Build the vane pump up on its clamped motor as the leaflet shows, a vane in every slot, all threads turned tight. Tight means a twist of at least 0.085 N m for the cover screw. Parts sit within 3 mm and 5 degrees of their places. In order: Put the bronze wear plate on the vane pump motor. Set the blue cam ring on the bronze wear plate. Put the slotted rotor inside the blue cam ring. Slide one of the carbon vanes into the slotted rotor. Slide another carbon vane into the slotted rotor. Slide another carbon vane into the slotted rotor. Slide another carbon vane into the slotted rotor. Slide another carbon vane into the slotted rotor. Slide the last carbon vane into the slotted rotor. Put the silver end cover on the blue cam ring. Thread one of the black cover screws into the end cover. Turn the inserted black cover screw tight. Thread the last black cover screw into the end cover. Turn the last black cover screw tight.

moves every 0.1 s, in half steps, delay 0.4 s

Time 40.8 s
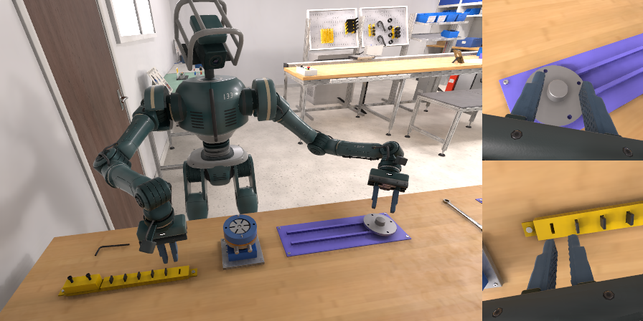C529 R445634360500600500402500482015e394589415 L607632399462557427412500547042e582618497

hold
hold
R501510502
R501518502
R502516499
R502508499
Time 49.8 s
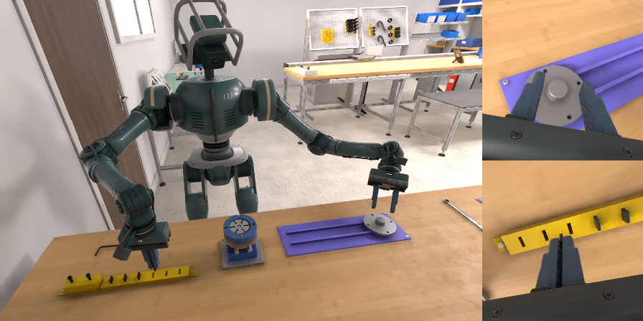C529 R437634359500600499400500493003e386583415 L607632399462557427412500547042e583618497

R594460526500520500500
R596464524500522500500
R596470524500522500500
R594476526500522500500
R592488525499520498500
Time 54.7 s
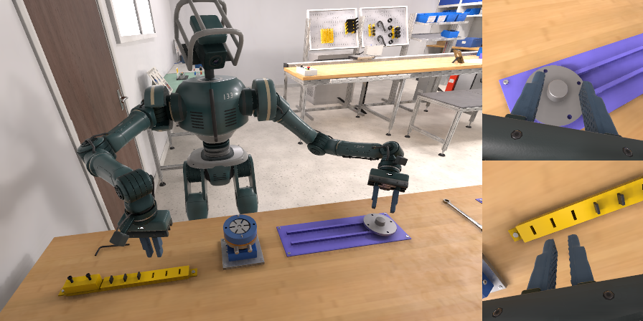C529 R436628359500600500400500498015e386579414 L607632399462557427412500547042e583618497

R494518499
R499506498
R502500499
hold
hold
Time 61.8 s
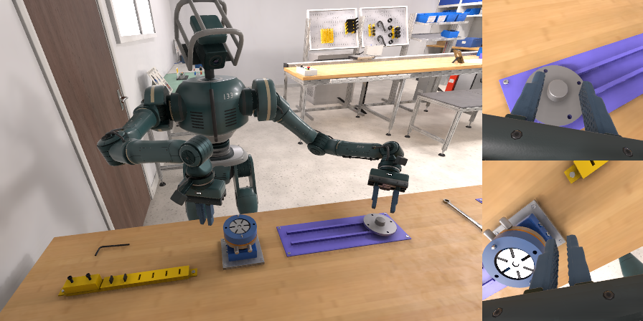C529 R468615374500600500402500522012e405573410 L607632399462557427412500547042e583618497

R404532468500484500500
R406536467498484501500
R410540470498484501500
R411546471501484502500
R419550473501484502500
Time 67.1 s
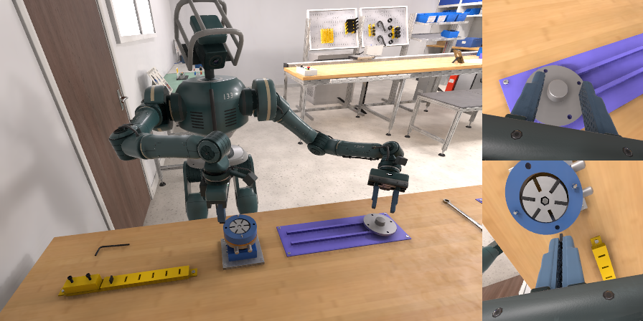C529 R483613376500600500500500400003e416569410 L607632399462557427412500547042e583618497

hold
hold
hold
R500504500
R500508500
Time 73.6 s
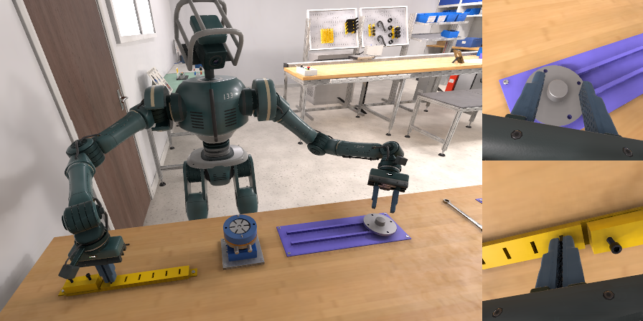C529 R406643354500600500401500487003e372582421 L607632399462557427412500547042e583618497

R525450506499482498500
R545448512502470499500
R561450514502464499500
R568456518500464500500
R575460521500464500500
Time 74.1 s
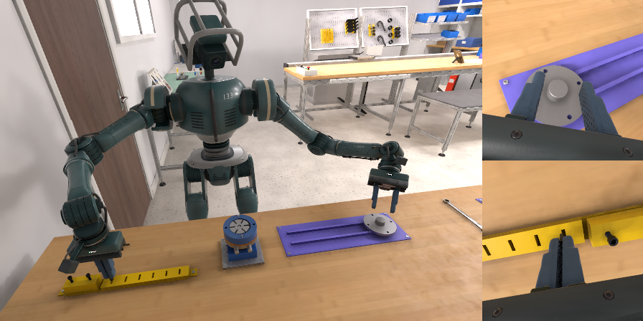C529 R407638354500600500401500483003e372581421 L607632399462557427412500547042e583618497

R577464520500464500500
R579468521502462499500
R579472521502462499500
R578474519500464500500
R581476520500464500500
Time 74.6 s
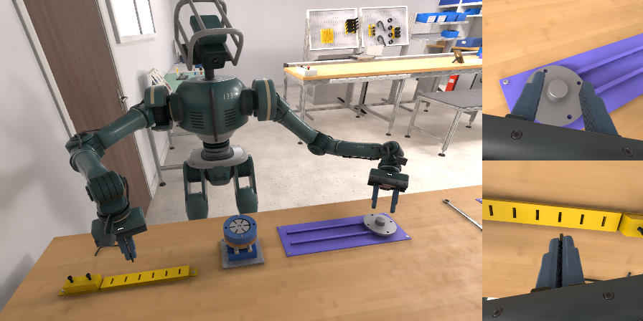C529 R425625359500600500412500452003e376576418 L607632399462557427412500547042e583618497

R581478520500464500500
R582480521500464500500
R580482522500464500500
R582482521500462500500
R582484521500462500500
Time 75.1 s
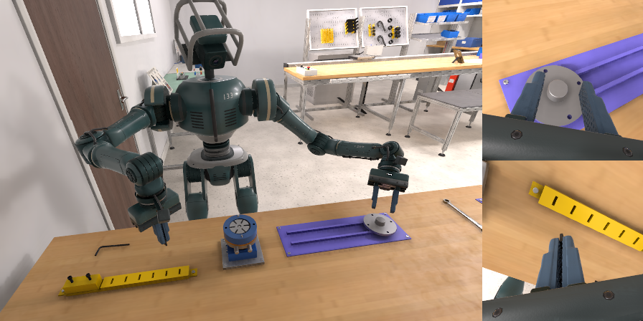C529 R446618365500600500434500425003e387573413 L607632399462557427412500547042e583618497

R582488521499464498500
R582490521499464498500
R582490521500464500500
R582494521500464500500
R582500521500464500500
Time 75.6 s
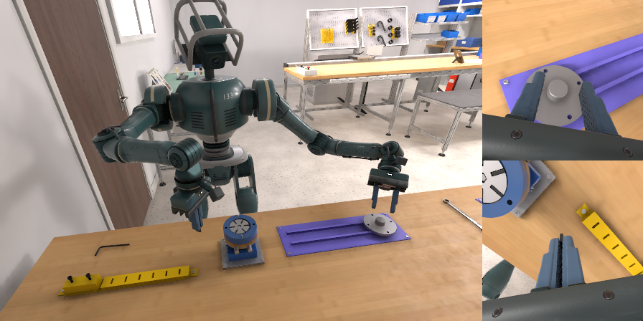C529 R468614371500600500464500407003e402570410 L607632399462557427412500547042e583618497

R577510520500466500500
R568516518499468498500
R545522512499476498500
R522522505500484500500
R508516502
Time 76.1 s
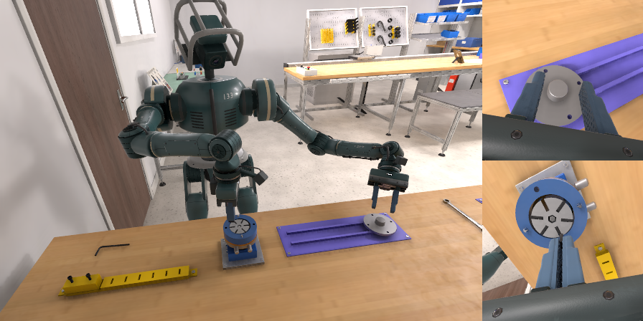C529 R490612377500600500497500400003e421568410 L607632399462557427412500547042e583618497

hold
hold
hold
R499504498500498500500
R499510498
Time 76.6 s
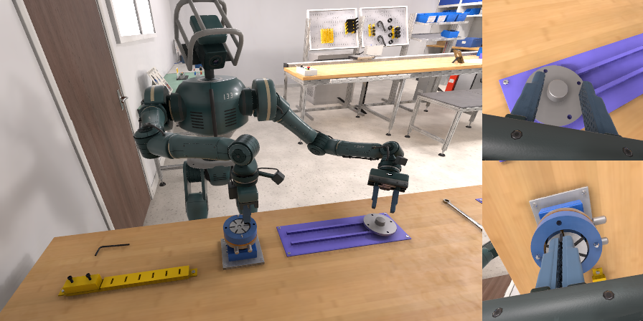C529 R499617379500600500513500401003e431569412 L607632399462557427412500547042e583618497

R499512498
R500508500
R500504500
hold
hold
R500508500
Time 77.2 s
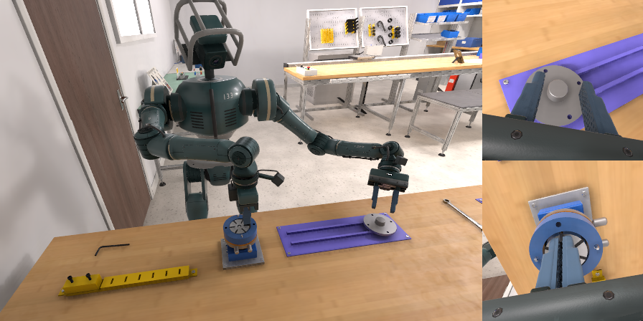C529 R498619379500600500514500401003e431570412 L607632399462557427412500547042e583618497

R500516500
R500514500
R500506500500500500510
R500502500500500500509
hold
hold
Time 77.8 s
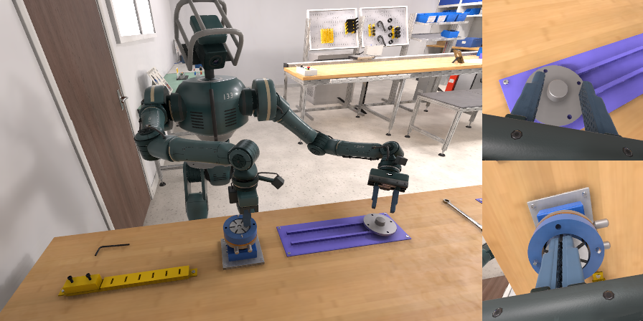C529 R498621379500600500514500401003e431571412 L607632399462557427412500547042e583618497

hold
hold
R494480499 L498510494
R483462496 L494520487500498500500
R452460488 L492530484
R419470480 L493536485
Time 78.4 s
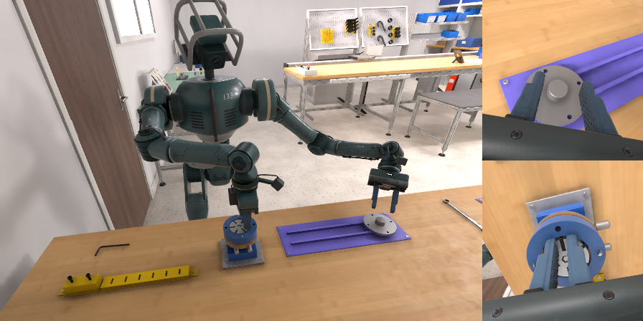C529 R498622379500600500514500401012e431572412 L607632399462557427412500547042e583618497

R399482474 L494532490
R391492474500500500508 L497524495
R394500475 L499514498
R393506473 L499506498501500502460
R390510472 L500502500500500500460
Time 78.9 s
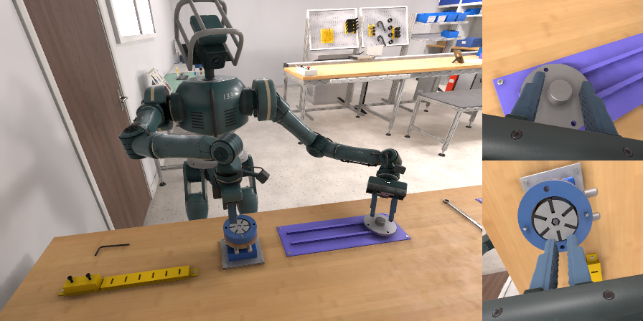C529 R489614377500600500514500401012e421568410 L606638396462557427411500546042e581620495

R391514474 L500500500500500500462
R393516473
R393516473501502502500
R391520474
R394522475
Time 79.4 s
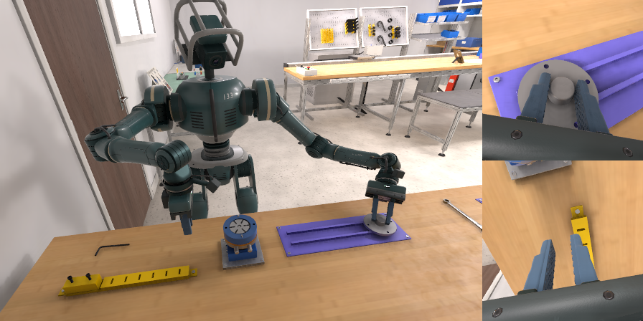C529 R457615368500600500514500401020e397569411 L606642395462557427411500546029e580620494

R396522474
R393524473
R394530475
R397534475
R404536476
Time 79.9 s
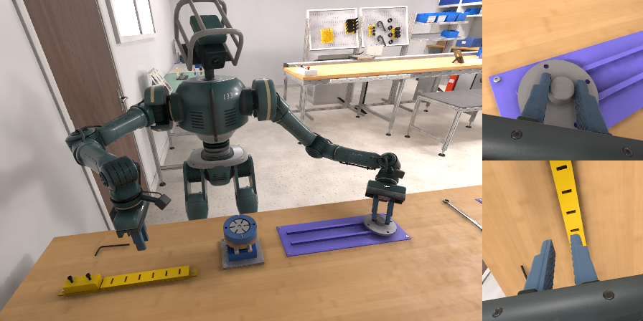C529 R428620361500600500513500401020e379572416 L606642395462557427411500546028e580620494

R413538479
R438536485
R466528491
R485518498
hold
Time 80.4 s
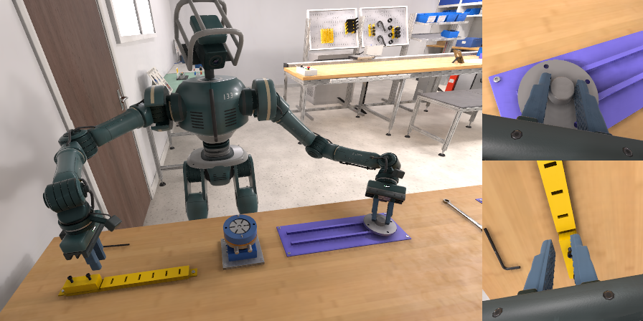C529 R401629354500600500513500401020e369574422 L606642395462557427411500546028e580620494

R500500500
hold
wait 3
R502498499
hold
hold
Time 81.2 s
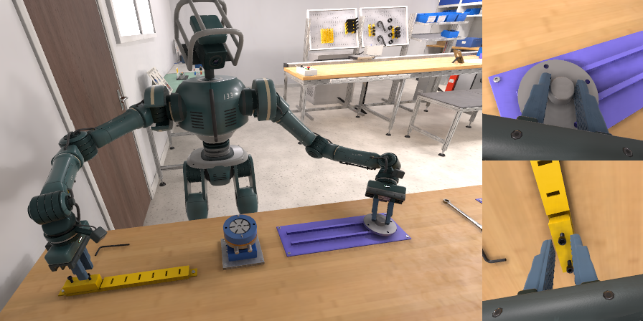C529 R394634352500600500513500401020e367576423 L606642395462557427411500546028e580620494

hold
L494480499
L485458498
L459444495e496504509
L431440492e489512509
L409442487
L402450484498500501500
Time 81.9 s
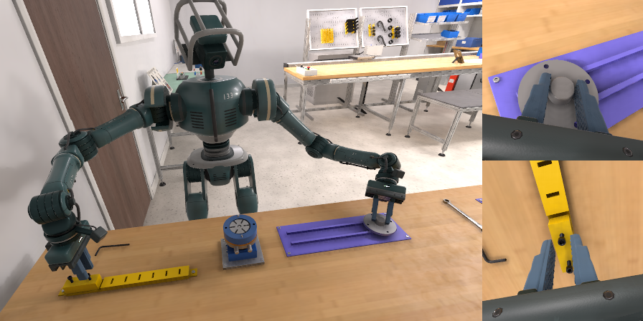C529 R394633352500600500513500401020e368576423 L605641395462557427411500546028e580620494

L396458485
L396460485e483514492
L392464483e481516481
L392468483e482514476
L391472484e482512471
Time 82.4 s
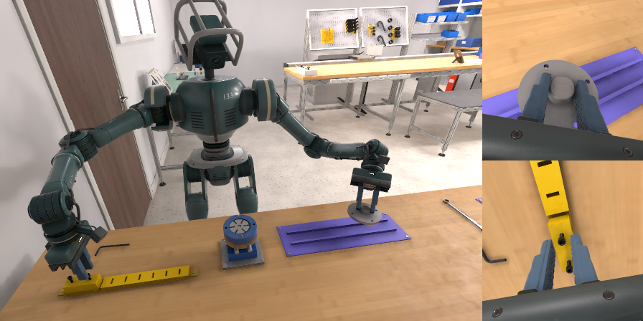C529 R394633352500600500513500401020e368576423 L586626392463557427411500546028e579622497

L392472483e478512465
L391474484e473512458
L391478484e468512454
L391482484e463514450
L392484483e457514447
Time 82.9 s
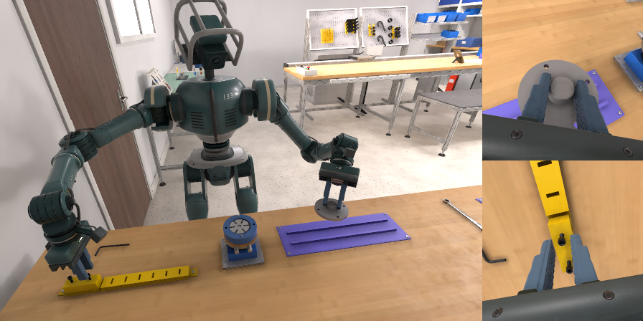C529 R394634352500600500513500401020e368576423 L558617388463557427411500545028e574626492

L389488482498502501500
L388492483
L395500484
L406510486
L435520491499500503500
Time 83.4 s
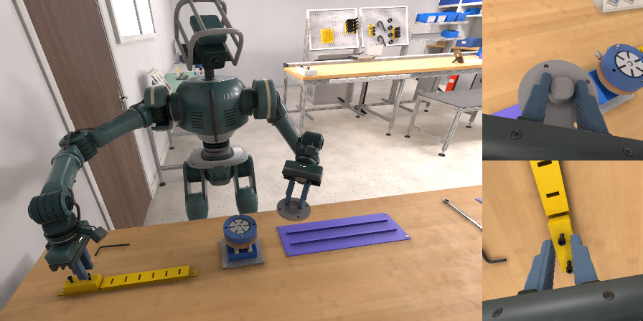C529 R394634352500600500513500401020e368576423 L528612383463557426411501545028e565629479

R501500502 L465524496
L486518500
L496506500
hold
hold
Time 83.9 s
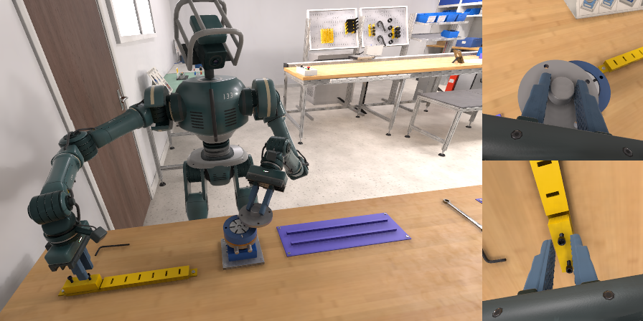C529 R394634352500600500513500401020e368576423 L502613379462556426411501546028e552632469

L488500496e483502492
L473500491
L464500487501498497500
L463500486
L473504491
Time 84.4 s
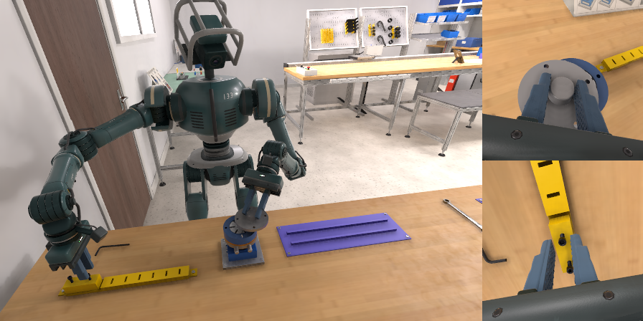C529 R394634352500600500513500401020e368576423 L500616378462556426411500546028e550633470

L488510496
L497510499
L498508501
hold
hold
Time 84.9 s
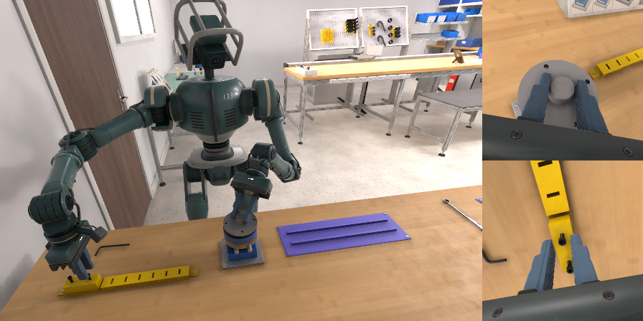C529 R394634352500600500513500401020e368576423 L492617376463556426411501545028e544633465

hold
L500500500498500501500
L500504500497500502500
hold
L500504500500500500510
hold
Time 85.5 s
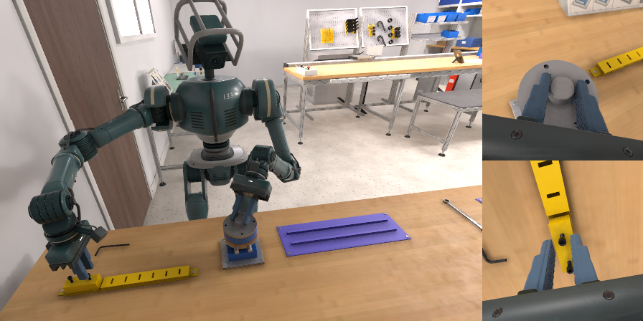C529 R394634352500600500513500401020e368576423 L492618376463556426411501545028e544634466

hold
hold
hold
hold
R500510500 L500482500
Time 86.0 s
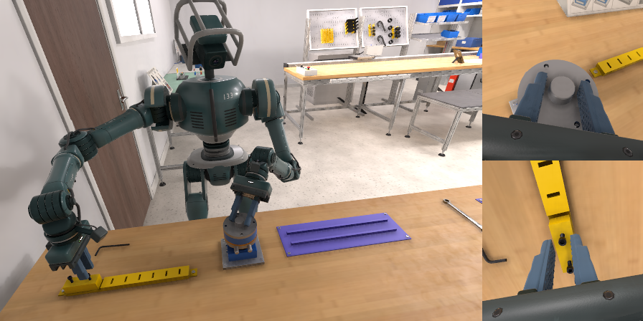C529 R394634352500600500513500401020e368576423 L492619376463555426411501545038e544634468

R497518499 L507462503
R497518499 L528450515500502500500
R500508500500500500480 L555450527
L576458537502502499500e549488514
L587468544502504499540e556490529
L589480548502504499540e562492541
L591488547502502499540e562492549
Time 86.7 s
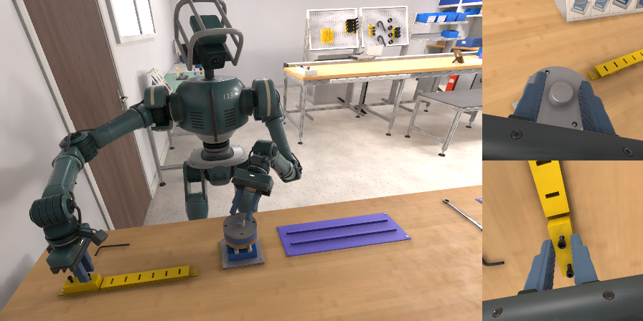C529 R394636352500600500513500401020e368577423 L494612377462555426411501546038e546632465

L594492547503502498540e557490556
L594494547502504499540e553490561
L592496548502504499539e546490565
L594498547e539490565
L590498545502502499500e530490559
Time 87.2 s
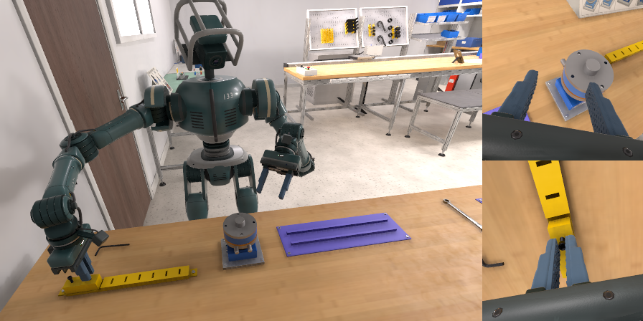C529 R394636352500600500513500401009e368578423 L517604389461556427412501548062e561630473

L580502540e522492550
L561502530502502499500e514494536
L541502519
L520502509
hold
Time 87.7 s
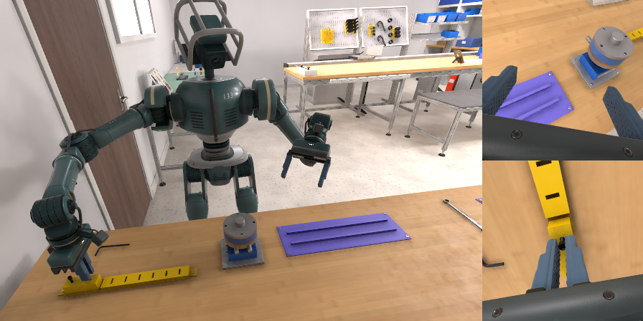C529 R394636352500600500513500401009e368577423 L542603401459558429414501550107e572627490

L503502501
hold
L500500500
hold
hold
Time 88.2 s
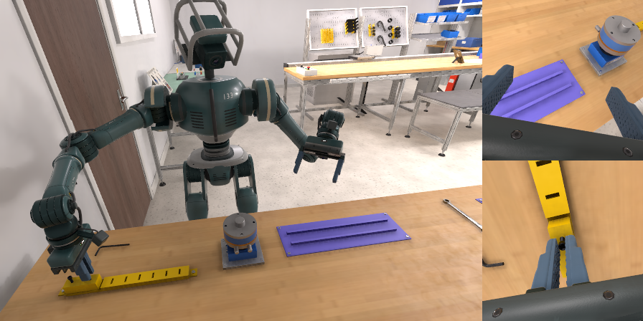C529 R394636352500600500513500401009e368577423 L551603406459558430414500551110e574626496

hold
R500482500
R500464500
R508448502500496500500
R519442504500490500500
R547438511500482500500
R572440516500478500500
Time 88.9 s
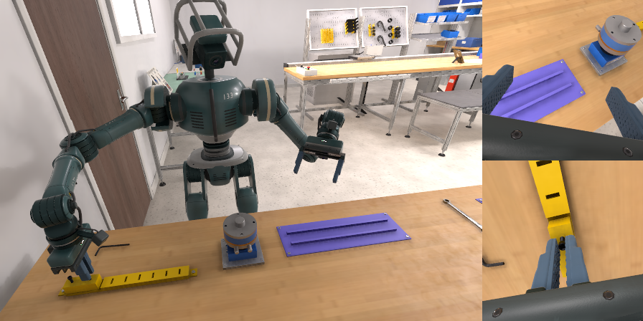C529 R394635352500600500513500401009e368577423 L551603406459558430414500551110e574626496

R588444520501474502500
R597448522502472499500
R599454522502472499500
R599460522500474500500
R600464524500474500500
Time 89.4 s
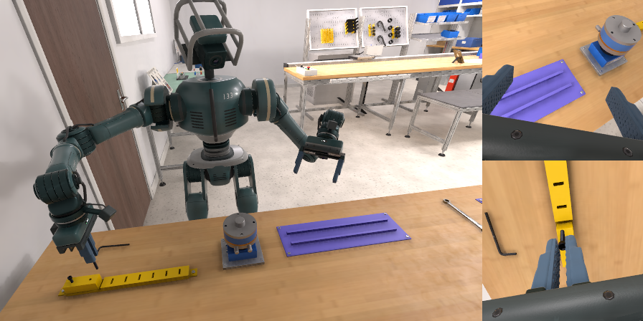C529 R403620354500600499525499403009e369571422 L551603406459558430414501551110e574626496

R600468524502472499500
R604468522502472499500
R602472523500474500500
R603474525499474498500
R603476525499474498500
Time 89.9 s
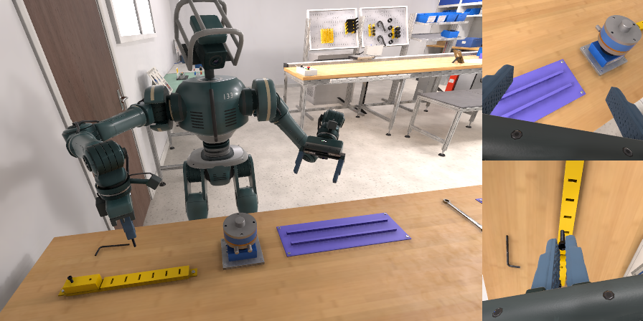C529 R429608361500600500548500412009e379567416 L551603406459558430414500551110e574626496

R605480524500472500500
R607484523500472500500
R608488524500474500500
R606494525499474498500
R605500524499474498500
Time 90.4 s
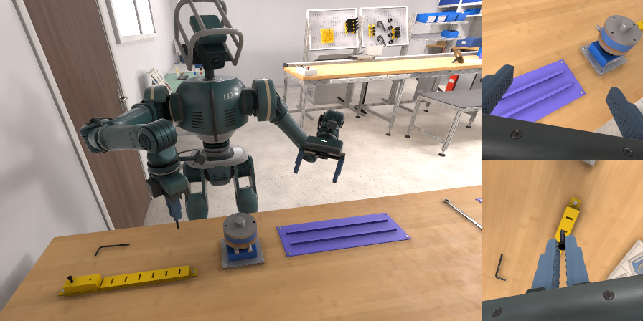C529 R457600368500600500569500427009e397563411 L551603406459558430414501551110e574626496

R602508523500474500500
R592526522500474500500
R581540520499476498500
R550542511499482498500
R521536503499488498500
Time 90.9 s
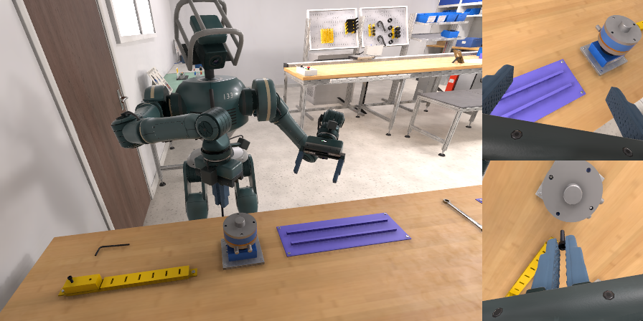C529 R486598374500600500585500447009e421559411 L551603406459558430414501551110e574626496

R504522500
R501508502500498500500
hold
hold
hold
